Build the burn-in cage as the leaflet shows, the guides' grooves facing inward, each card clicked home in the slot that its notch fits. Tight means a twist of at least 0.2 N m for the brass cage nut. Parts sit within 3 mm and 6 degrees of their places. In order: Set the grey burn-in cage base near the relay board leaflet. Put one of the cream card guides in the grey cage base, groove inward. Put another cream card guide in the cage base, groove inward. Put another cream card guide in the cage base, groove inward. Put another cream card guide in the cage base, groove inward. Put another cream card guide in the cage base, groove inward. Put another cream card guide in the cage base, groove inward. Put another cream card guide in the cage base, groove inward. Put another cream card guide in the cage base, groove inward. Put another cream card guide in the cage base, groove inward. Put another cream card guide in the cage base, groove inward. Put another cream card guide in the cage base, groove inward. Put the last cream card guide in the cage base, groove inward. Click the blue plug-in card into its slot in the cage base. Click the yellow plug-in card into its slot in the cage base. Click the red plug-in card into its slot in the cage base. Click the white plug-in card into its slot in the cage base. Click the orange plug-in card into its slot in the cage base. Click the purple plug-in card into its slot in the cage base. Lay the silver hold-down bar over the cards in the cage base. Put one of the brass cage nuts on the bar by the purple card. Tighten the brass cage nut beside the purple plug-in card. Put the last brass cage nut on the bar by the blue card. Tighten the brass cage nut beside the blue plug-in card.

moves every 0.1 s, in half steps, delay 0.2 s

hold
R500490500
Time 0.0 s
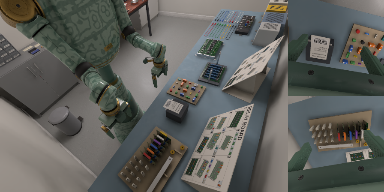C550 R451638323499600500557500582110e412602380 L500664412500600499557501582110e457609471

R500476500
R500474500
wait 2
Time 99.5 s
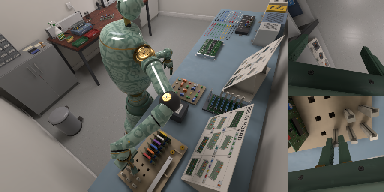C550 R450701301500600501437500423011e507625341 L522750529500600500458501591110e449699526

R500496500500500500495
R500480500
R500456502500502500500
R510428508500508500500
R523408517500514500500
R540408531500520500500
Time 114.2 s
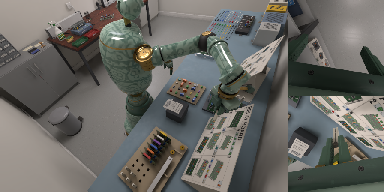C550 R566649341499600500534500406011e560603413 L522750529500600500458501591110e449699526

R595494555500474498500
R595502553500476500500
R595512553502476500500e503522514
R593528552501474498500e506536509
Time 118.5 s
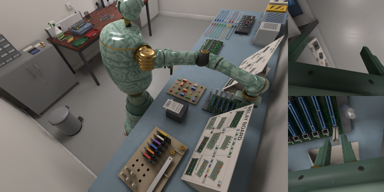C550 R609689366500600500582500443022e561631421 L522750529500600500458501591110e449699526

R494396499500524500500
R475402490500526500500
R453414476500526500500
R430438465502526500500
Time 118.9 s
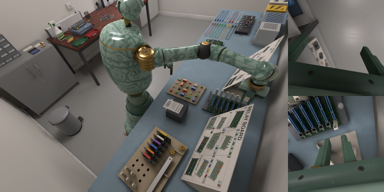C550 R609670366500600499573499432022e562618422 L522750529500600500458501591110e449699526

R414462457500524500500
R404482451500524502500e498486499
R402492451500526502500e500492490
R400500450500526502500e500492484
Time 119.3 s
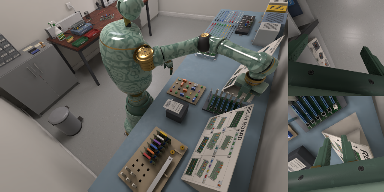C550 R591658357501600500557499418022e561611423 L522750529500600499458501591110e449699526

R400506450500526502500e501494477
R400510450500526502500e501500471
R400512450500526502500e501504463
R402514449500524502500
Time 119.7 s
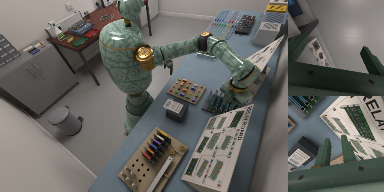C550 R570658346501600500540500408022e561610418 L522750529500600500458501591110e449698526

R402516449499524502500
R402518451498526500500
R403518453500526500500
R404518453500526502500e490510431
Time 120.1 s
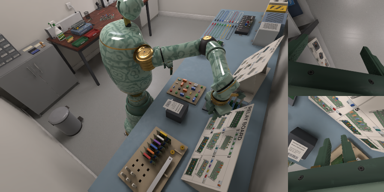C550 R552661337500600500524500403022e561610408 L522750529500600500458501591110e449698526

R404520451500526502500e487516427
R404522451498526500500e482518424
R404522453498524500500e478518425
R404520453500524500500
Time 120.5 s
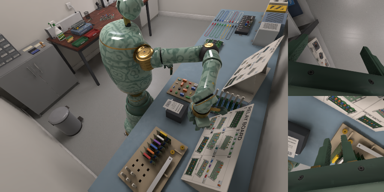C550 R531666327500600500505500400022e558613392 L522750529500600500458501591110e449698526

R404522453500526502500
R404524453500526502500
R406524452498526500500
R404524453498526500500
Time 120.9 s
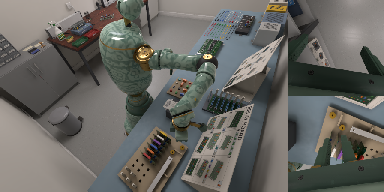C550 R508671315500600501484501401022e550615375 L522750529500600500458501591110e449699526

R404524453498524500500
R404526453500524500500
R406526452500526500500
R406528452498526500500
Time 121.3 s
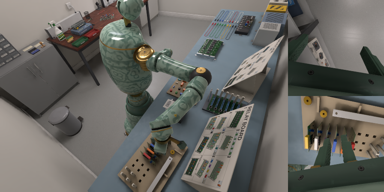C550 R490676307500600500468500405022e537618358 L522750529500600499458501591110e449699526

R406530452498526500500
R408532452499526502500
R411534453498524500500
R422534459498522500500
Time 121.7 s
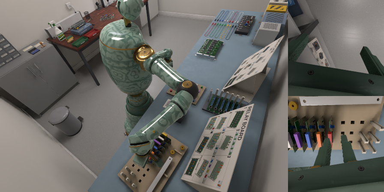C550 R467683296500600501448501415022e519622346 L522750529500600499458501591110e449699526

R437534468498518500500
R460532479498512500500
R478526487498506500500
R492514494
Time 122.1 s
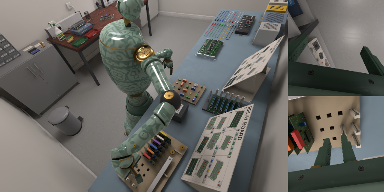C550 R453691289500600501437501422022e503625340 L522750529500600500458501591110e449699526

hold
hold
hold
R500512498
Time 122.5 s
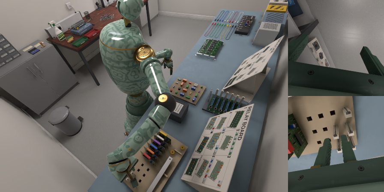C550 R452692288500600500436500423022e502625340 L522750529500600500458501591110e449699526

R500526498
R500534500
R502532500
R500522500
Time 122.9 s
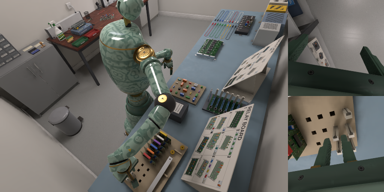C550 R452696288500600500436500423022e501626339 L522750529500600500458501591110e449699526

R498514500
hold
hold
hold
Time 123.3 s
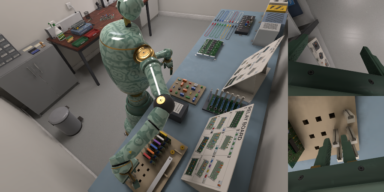C550 R452701288500600500436500423022e500627339 L522750529500600500458501591110e449699526

R500500500500500500485
hold
hold
hold
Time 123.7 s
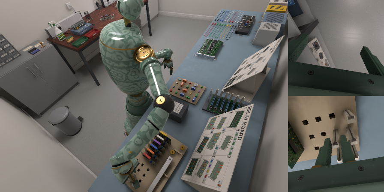C550 R452701288500600500436500423011e500627339 L522750529500600500458501591110e449699526

R500488500
R500468500500500500495
R507440504500494500500
R517414512500486500500
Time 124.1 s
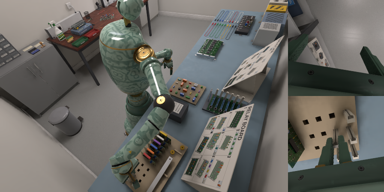C550 R453696288500600500437500423011e501626339 L522750529500600500458501591110e449699526

R538406522500478500500
R559416533502474500500
R578432543502474500500
R590446549502474500500
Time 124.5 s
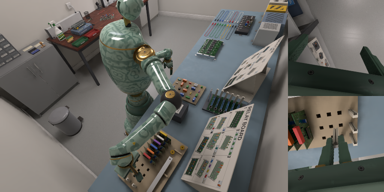C550 R460680292499600499448499414011e513622343 L522750529500600500458501591110e449699526

R595456552502474500500
R595464553502472500500e584500558
R597470555502472500500e578498562
R597476555502472500500
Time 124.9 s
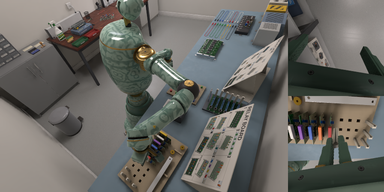C550 R480670302499600499466499406011e532621354 L522750529500600500458501591110e449698526

R600480556504474499500e569466576
R600482556504474499500e566446587
R600484556502472500500e557434591
R600486556500472500500e543434593
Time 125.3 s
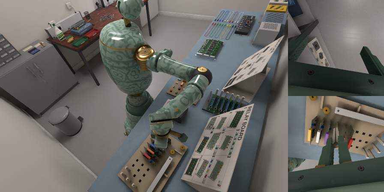C550 R501665314499600500485500401011e547615370 L522750529500600500458501591110e449698526

R602486556500474500500e536452592
R599486554502474500500e531476587
R599490554502472500500e529492588
R599494554502472500500
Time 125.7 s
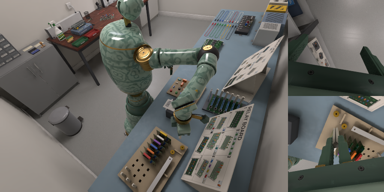C550 R522662326499600500505500400011e556605391 L522750529500600500458501591110e449699526

R599494554500474498500
R599494554500474498500
R597494555502474500500
R597496555502472500500e505510563
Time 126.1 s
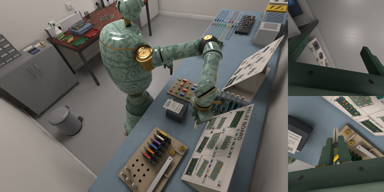C550 R544661337499600499525500403011e560605409 L522750529500600500458501591110e449699526

R599496554500472498500
R601498554500474498500
R599500554502474500500
R597502553502474500500
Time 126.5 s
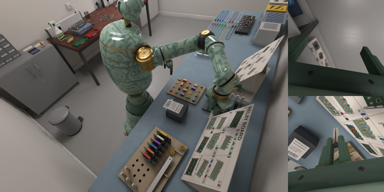C550 R566661349499600499544500410011e560607422 L522750529500600500458501591110e449699526

R599506554500472498500
R599510554500472498500
R597518553500474500500
R594528550500474500500
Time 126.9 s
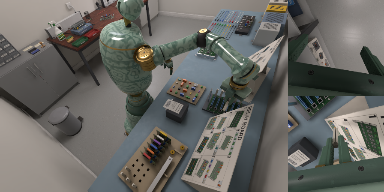C550 R587662361499600499561500421011e560609428 L522750529500600500458501591110e449699526

R575552540501474498500
R544582522501474498500e504560499
R518598508500474498500
R504594499500478498500
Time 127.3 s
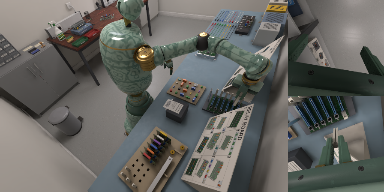C550 R603673370498600500575501434011e561618429 L522750529500600500458501591110e449699526

R500574498500484498500
R498550499500490498500
R498528499
R498512499
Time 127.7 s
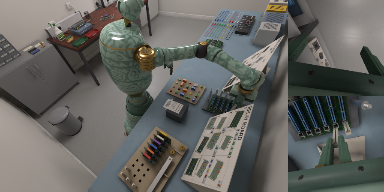C550 R604690370499600499583500445011e561628429 L522750529500600500458501591110e449699526

hold
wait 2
R498502500502500500500
R498506500
R500510500502500500500
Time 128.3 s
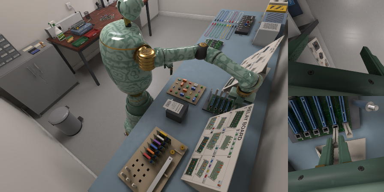C550 R603692370499600499583500445011e561629428 L522750529500600500458501591110e449699526

R500510500
R498510500
R498510500
R500510500
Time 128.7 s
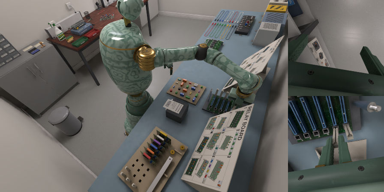C550 R603694370500600501583501445011e561631428 L522750529500600500458501591110e449699526

R500510500
R498508499
R498508499
R498510500
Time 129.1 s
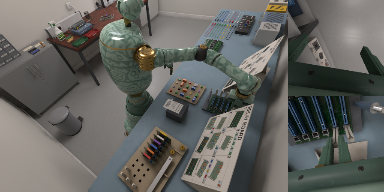C550 R603696370500600501583501445011e561632428 L522750529500600500458501591110e449699526

R500510500
hold
hold
R498500499500500500511
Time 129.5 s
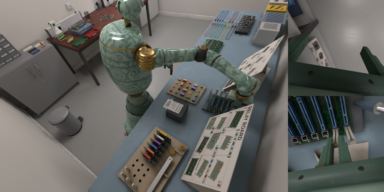C550 R603698370500600500584500445011e560633427 L522750529500600500458501591110e449699526

hold
hold
R500500500
R500496500
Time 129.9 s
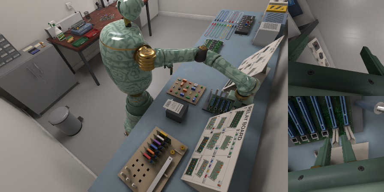C550 R603698370500600501584501445022e560633427 L522750529500600500458501591110e449699526

R500476500
R500450500
R498424500500508500500
R498406500500518500500
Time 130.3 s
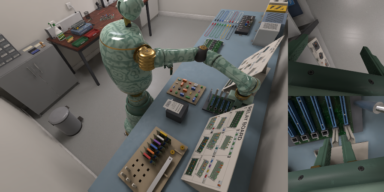C550 R603693370500600500583500445022e561630428 L522750529500600500458501591110e449699526

R496396499500524500500
R489398496500526500500
R456426480500526500500
R423458461502528500500
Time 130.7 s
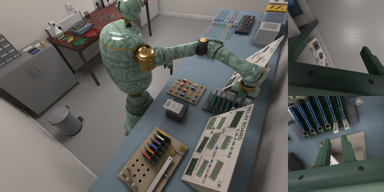C550 R603675370500600500575500434022e561617429 L522750529500600500458501591110e449699526

R402484451500528500500
R398496450500526502500
R398504452500526502500e502496483
R398506450500526502500e504502474
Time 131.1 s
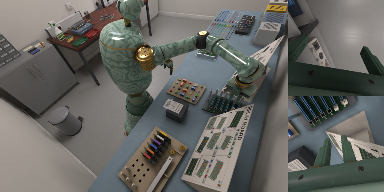C550 R587667362501600500560500420022e560612429 L522750529500600500458501591110e449699526

R398508450500526502500
R398510450500528502500
R398510450498528500500
R398510450498528500500
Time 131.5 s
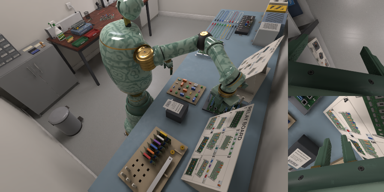C550 R565668352501600501544501410022e561611422 L522750529500600500458501591110e449698526

R398512452500526502500
R398512452500526502500e497506427
R400512452500526502500e495510425
R400512450498528500500e489510418
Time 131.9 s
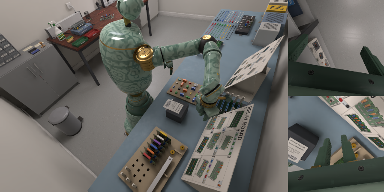C550 R541671340501600501522501403022e561611409 L522750529500600499458501591110e449698526

R400514452498528500500e484510417
R398514452500526502500e477508411
R400512452500526502500e470508410
R400512452500526500500e462510408
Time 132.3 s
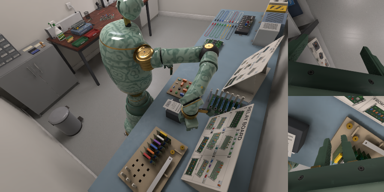C550 R522673331501600501505500400022e557612391 L522750529500600500458501591110e449698526

R400514452498526500500e456512412
R400516452499528502500e451518415
R402516451500528500500
R402514451500526500500
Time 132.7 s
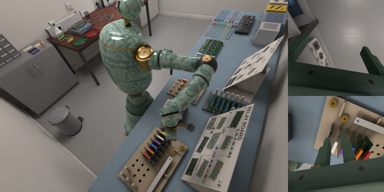C550 R500676321501600501485501401022e548615371 L522750529500600500458501591110e449698526

R400516452498526500500
R401518454498528500500
R403520453499528502500
R402522451499526502500
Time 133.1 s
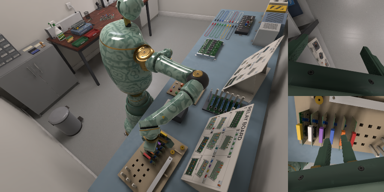C550 R479680311501600501465501406022e532618354 L522750529500600499458501591110e449699526

R402524451498526500500
R406526452500526500500
R418528458500524500500
R432530467498520500500
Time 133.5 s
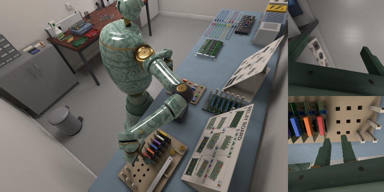C550 R456686300501600501445502416022e512623343 L522750529500600499458501591110e449699526

R456528478498514500500
R478524485
R492514492498502500500
hold
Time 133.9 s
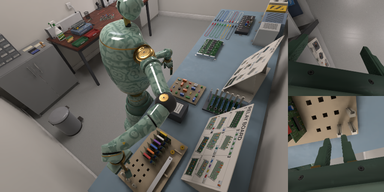C550 R445691295501600501437502423022e500625339 L522750529500600500458501591110e449699526

hold
hold
hold
R500514500
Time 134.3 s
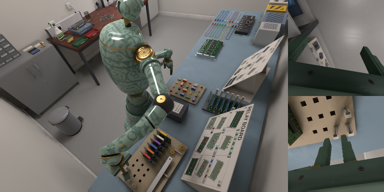C550 R445692294501600501436501423022e500626339 L522750529500600500458501591110e449699526

R500528500499500502500
R500534500
R500532500
R498524500
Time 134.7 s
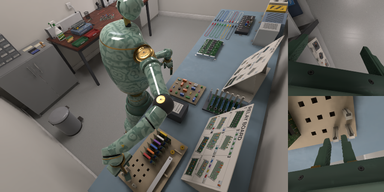C550 R445698294500600500436500423022e500627339 L522750529500600500458501591110e449699526

R500514500
R500506502
R500502502
hold
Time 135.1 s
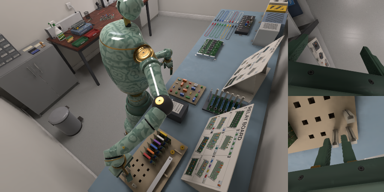C550 R445701294500600500436500423022e499627339 L522750529500600500458501591110e449699526

R500500500500500500486
hold
hold
R498498500500500500495
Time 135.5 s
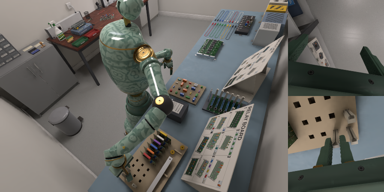C550 R445701294500600500436500423011e499627339 L522750529500600500458501591110e449699526

R498496500
R500480500
R502458500500498500500
R509428504500490500500
R521408511500482500500
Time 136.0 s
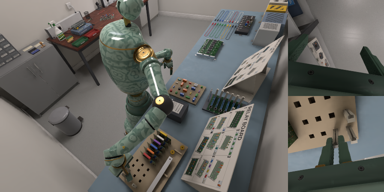C550 R445697294500600500437500423011e500626339 L522750529500600500458501591110e449699526

R543408525502476500500
R564422536502474500500
R580440543502474500500
R589454547502472500500
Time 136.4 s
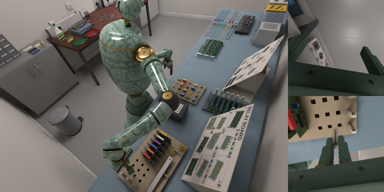C550 R451680298499600500448499415011e512622343 L522750529500600500458501591110e449699526

R594466550501472498500
R595472552501472498500
R597478553502472500500
R597484553502474500500
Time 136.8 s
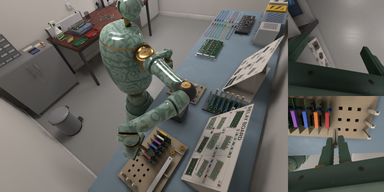C550 R470671307499600499466499406011e531619353 L522750529500600500458500591110e449699526

R597488553502474500500e572458577
R597490553502472500500e562434588
R599492553502472500500e553426594
R597494553502472500500e542426597
